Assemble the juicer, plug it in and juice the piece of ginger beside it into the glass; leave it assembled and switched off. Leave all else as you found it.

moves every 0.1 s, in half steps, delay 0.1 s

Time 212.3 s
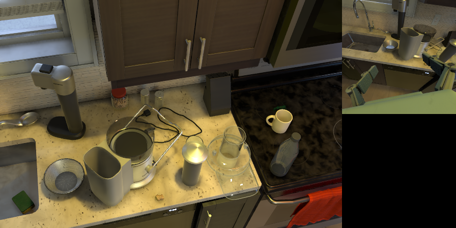C554 R463816347471545584583468546138e547727307

hold
R500502500
R498506504496502502500
R496514512488508502500
R496522522480512506500
R492530528474516510500
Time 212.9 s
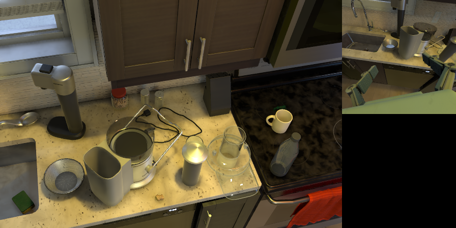C554 R462818348472548583584471545138e546727307

R488532536468522514500
R482534546464526520500
R476528558462528528500
R472518572460532536500
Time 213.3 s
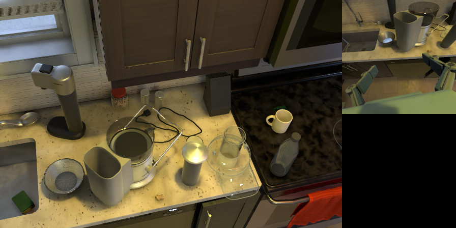C554 R460825356479564574593489536138e544727307

R470504592462536544500
R470484618466538554500
R472464632470540564500
R462456626470544574500
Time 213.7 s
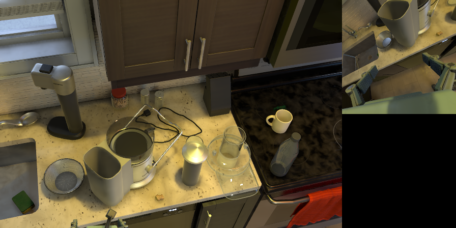C554 R453826376474575560596527508138e542727309

R440466600472550574500
R426492570478550552500
R428520548484544524500
R434538536488538508500e394520526
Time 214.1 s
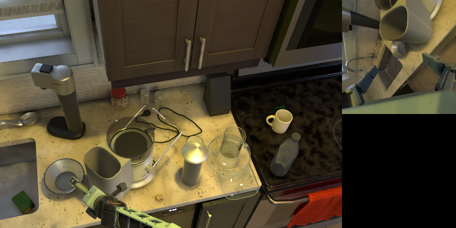C554 R442820398459571557568566468138e531727311

R438550528488536506500e400528532
R442558524488536506500e404534532
R444562516488534508500e410538528
R450566512490532508500e416540528
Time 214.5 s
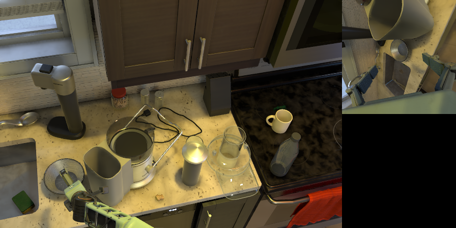C554 R429830405472575560552564444138e509733318

R456568510490530508500e428542528
R462566508490528508500e436544528
R468562504490524506500e446540524
R474556500492522506500e456536522
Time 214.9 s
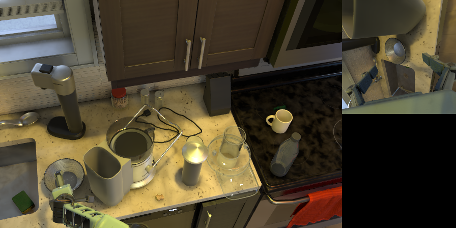C554 R420843408480578559535562430138e493742324

R480548500494518504500
R486538500494514504500
R490528500496510504500
R494518500498506502500
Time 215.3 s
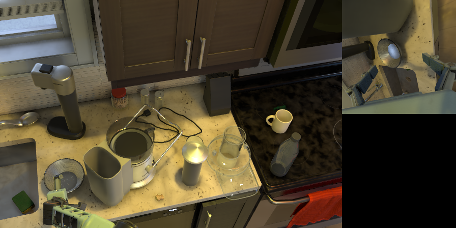C554 R414855408487581557520558421138e484750328

hold
hold
hold
hold
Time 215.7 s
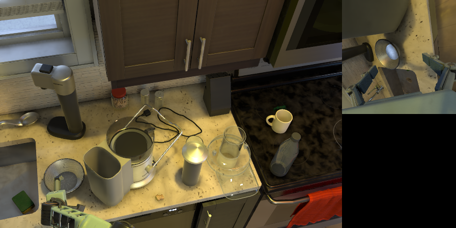C554 R413857408488582556517557420138e482751329

R494524520500500502460
R490548538500500502460
R490558546500500500460
R490550540500500500460
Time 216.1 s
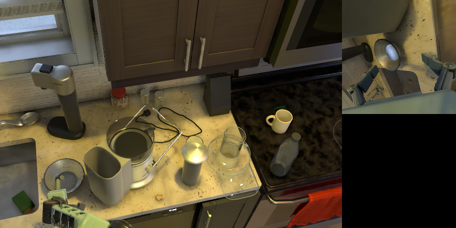C554 R412862412488582556517557420130e480755332

R494542532500500500460
R494534526500500500460
R496520514500500502460
R498506504500500502460
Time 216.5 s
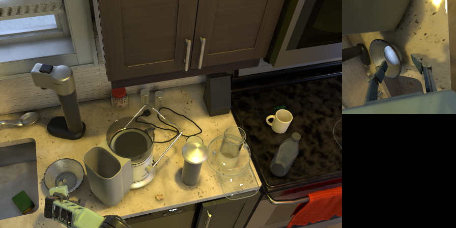C554 R411872420488582556517557420074e475763337

R502500498500500500468
R500498500500500500460
R500500500500500500469
hold
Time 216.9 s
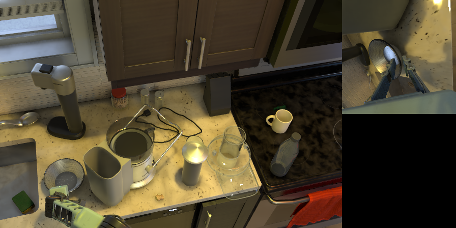C554 R410873420488582556517557420017e475763338

hold
hold
hold
hold
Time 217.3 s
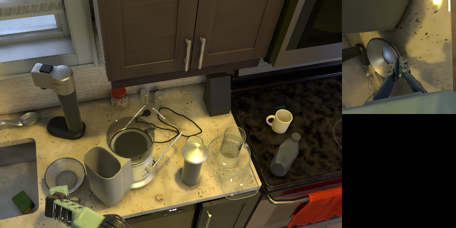C554 R410873420488582555517557419003e475763338

hold
hold
R500496500
hold
R500496500
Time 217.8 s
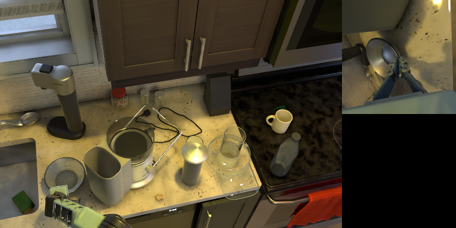C554 R410873420488582555517557419003e475763338

hold
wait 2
R500448500
R500398500
R500368498
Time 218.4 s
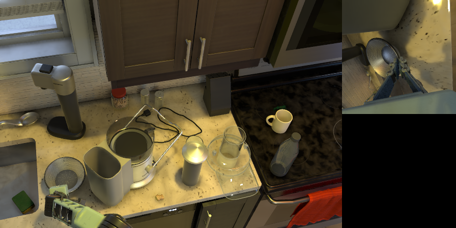C554 R410869420488582555517557419003e476761338

R500376500
R498378502
R500378502
R508380502502498500500
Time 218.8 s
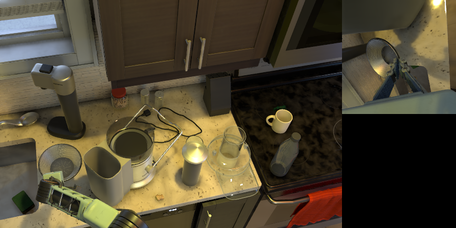C554 R411845420488583555517556419003e486751337

R516384504500496500500
R536392512500492500500
R552402518498488500500
R572420522496486498500
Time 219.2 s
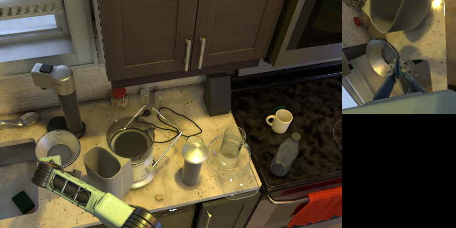C554 R414817421486583554520556419003e496744335

R584434526494482498500
R592446528494482498500
R596452530494484496500
R598462528494486496500
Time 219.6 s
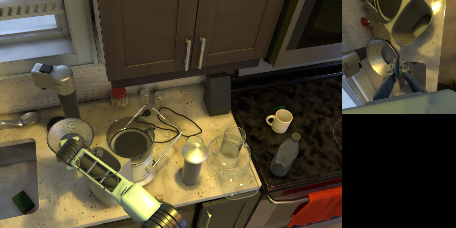C554 R432802427481586548531551420003e511737335

R598470530496486498500
R602476530498490498500
R606482532500494498500
R604490532
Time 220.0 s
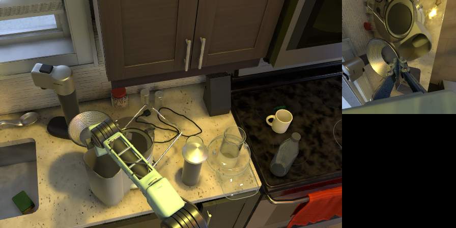C554 R454796433478588542540547421003e522733334

R606498532500498500500
R604508530500500500500
R600522530502502498500
R570552520
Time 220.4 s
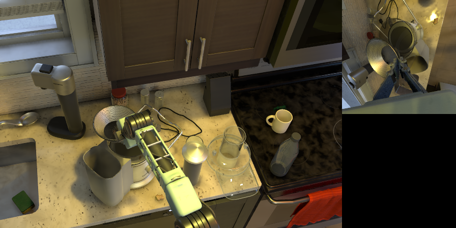C554 R476795440477588540541547422003e530731332

R536576510
R512560504
R502520500
hold
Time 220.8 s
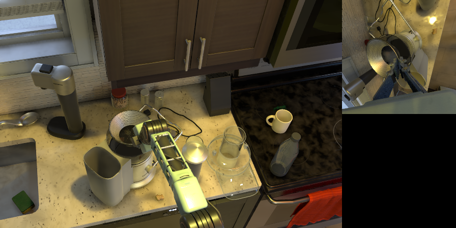C554 R487808443478588541541547422003e532731333

hold
R496524500494496496500
R494548502488492492500
R494552502490494494500
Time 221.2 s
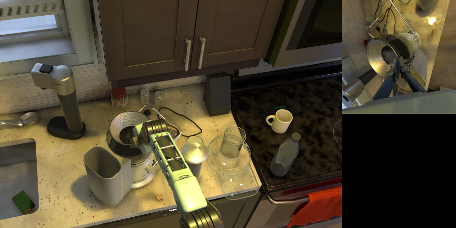C554 R487810442479590539543544421003e531732334

R498538500494496498510
R502516498500498500507
R502506500
hold
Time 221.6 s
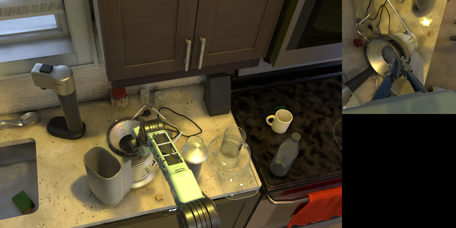C554 R486818443481592533547538420012e530734340

hold
hold
hold
hold
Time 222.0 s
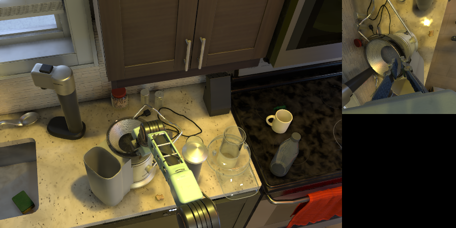C554 R486819443481592534547539421013e530734339

R500502498
hold
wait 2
R506468490
R518436482498504500540
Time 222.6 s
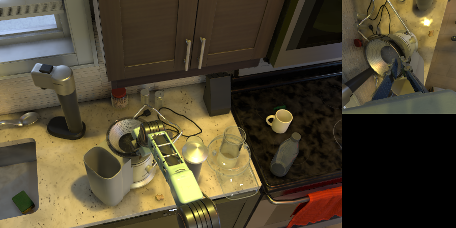C554 R486819443481592534547539421013e530734339

R554436490496518510540
R592464508492532518540
R620484522490540524540
R626494524488544528540
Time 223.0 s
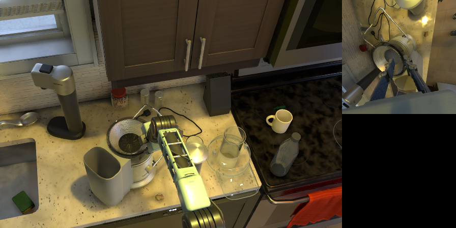C554 R497808441479592534534539415039e534731334

R626498524488546528540
R626504528488546526540
R624510530490544524540
R626520530490544524533
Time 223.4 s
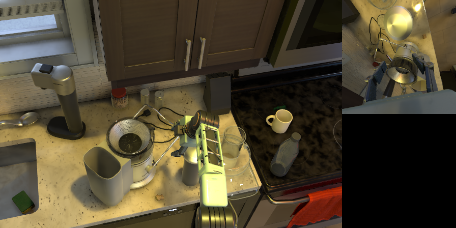C554 R524807446471589534496534406095e541732336

R624528534490542524500
R622536536490540524500
R616542538490538522500
R612548536492538520500
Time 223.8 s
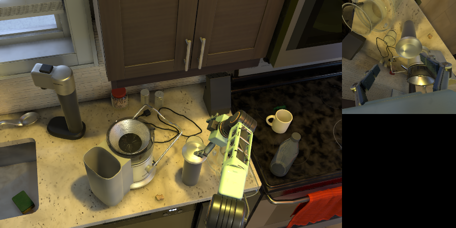C554 R551813453466586537461523411128e549736345

R612554538492538520500
R610554538492536520500e550552558
R612556540492536520500e554560558
R600552538494532518500
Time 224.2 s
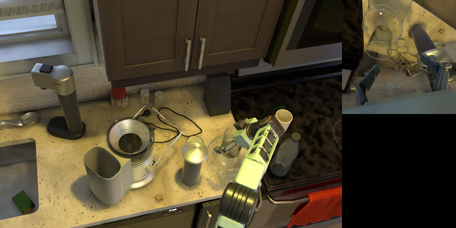C554 R576824461463584541435508424128e560746358

R564534522496522512500
R520512508500508504500
hold
hold
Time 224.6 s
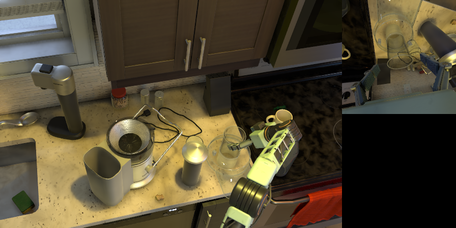C554 R590832466462582543424498436128e569755365

hold
hold
R488536514502504500488
R478572530502506500500
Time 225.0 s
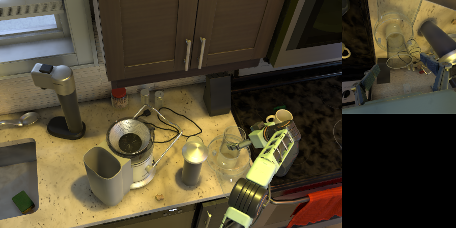C554 R590831466462582544424500435128e568755365

R474580536500506500500
R480560528
R490530514502502500500
hold
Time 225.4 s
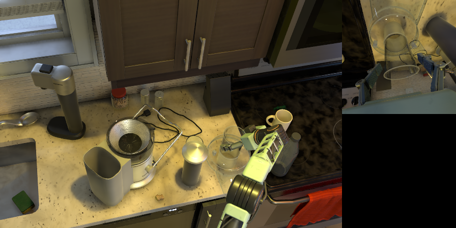C554 R585846473464581546421500438116e568760370

hold
R500498500500500500468
R500500500
hold
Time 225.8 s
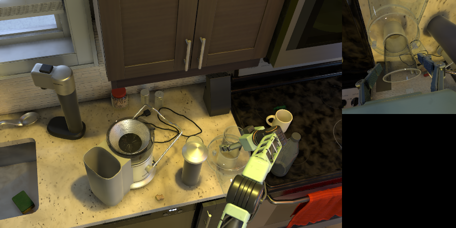C554 R585847473464581547421500439116e568760370

hold
hold
hold
hold
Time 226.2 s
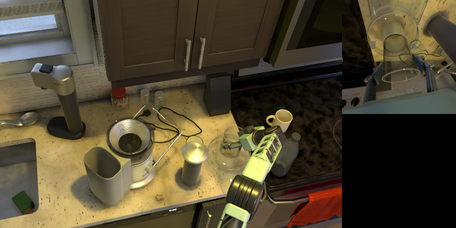C554 R585847473464581547421500438090e568760370

hold
R500500500500500500490
hold
hold
hold
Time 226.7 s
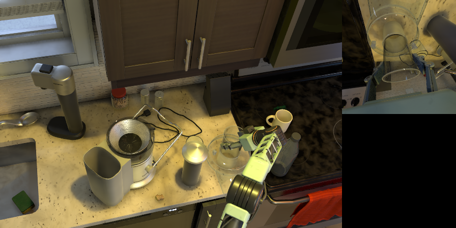C554 R585847473464581547421500439090e568760370

hold
R502454496
R502408494
R502380492
R500384490
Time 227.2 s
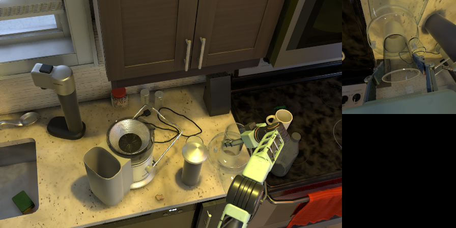C554 R585838473464581546421500439090e567757368

R502388492
R504386492
R504386492
R500390492
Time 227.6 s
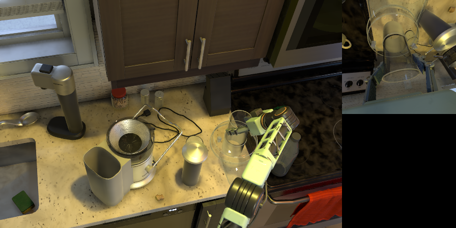C554 R585813471464581546421500439090e566752363

R488392490502504500500
R474398486502510500500
R444418480500520500500e442448458
R420444476500530500500e418432434
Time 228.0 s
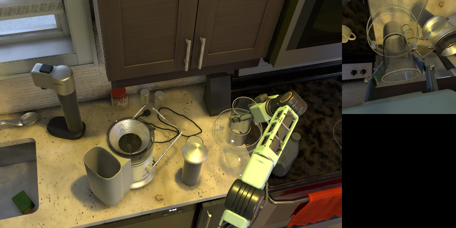C554 R584793469465581547420500441090e564749360

R402468472500536500500
R402482470498536498500
R402490472498536500500
R398490474498536500500
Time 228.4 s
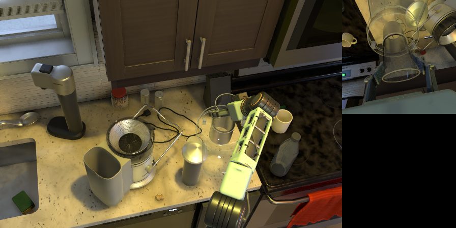C554 R566782464477580555408501461090e546735343

R396490474498536500500
R394488478498534502500
R394490482498532502500
R394490486498530502500
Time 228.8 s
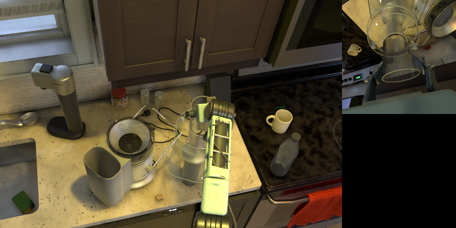C554 R541780458495580559400501491090e537730329

R394490490498526502500
R392488494500522502500
R392488498500520502500
R392488502500518502500
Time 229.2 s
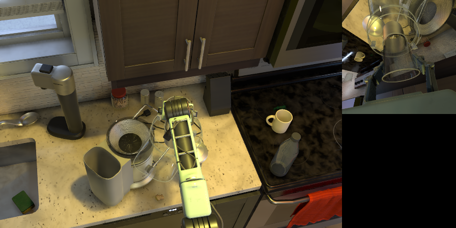C554 R521778456506581559400501509090e530730329

R394490508500516502500
R392490512500512500500
R392492512500510500500
R396502512500510502500
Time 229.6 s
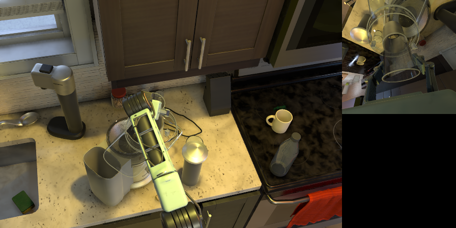C554 R495776457514581557403500523090e518735338

R422536508502508502500
R454564504502504500500
R482548500
R498516500498500502500
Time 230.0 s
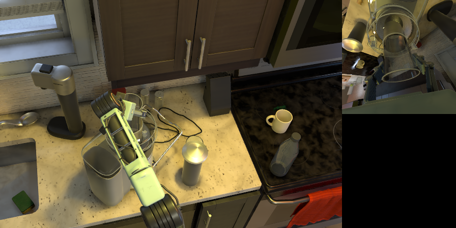C554 R477783459518580557405500530090e507742344

hold
hold
R500510498
R502520498500502500500
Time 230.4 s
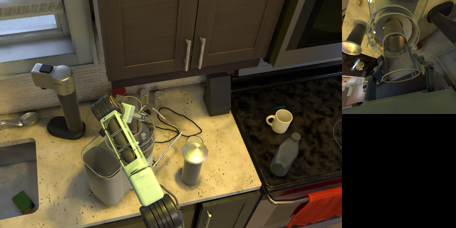C554 R477785460517581556405500530090e507742344

R502524500
R500520500500502500520
R502512498
R500504498498500500500
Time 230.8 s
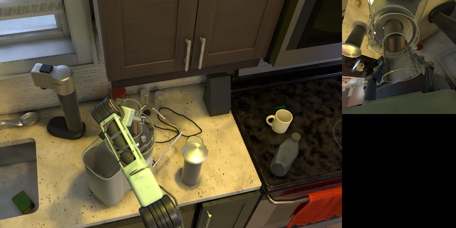C554 R477790460518581556405500531090e507742344

hold
hold
hold
hold
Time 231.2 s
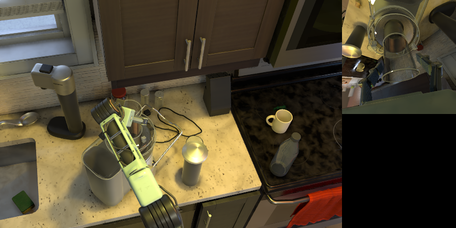C554 R477791460518581556405500531110e507742344

R490496456500500500518
R484492412
R504492392
R534504402500498498500
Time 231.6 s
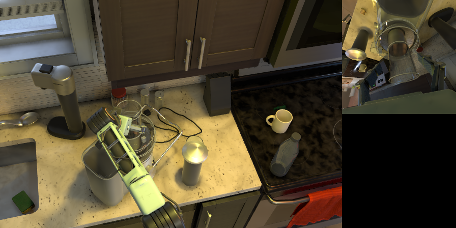C554 R475789448518581556405500531123e509738337

R572524432
R596536462500496500500
R610544488500492500500
R614546502500490500500
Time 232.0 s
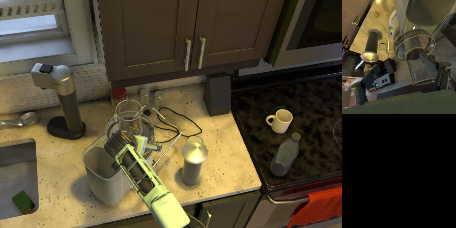C554 R491795435516580558404500528128e524729322

R616550510500492500500
R614548510500492500500
R612548510500490498500
R614548510502490498500
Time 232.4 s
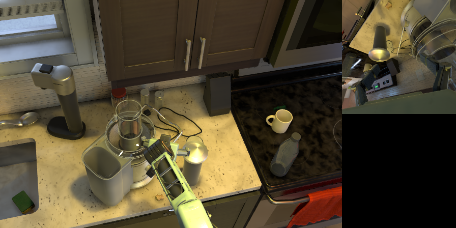C554 R517806437512580559402500521128e535727316

R614548510502492500500
R606544510502492500500
R568526506
R522508502
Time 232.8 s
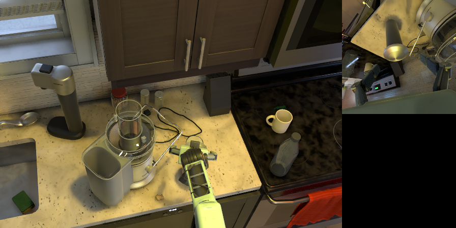C554 R538815439509579561401500514128e539727315

hold
hold
hold
R500500500
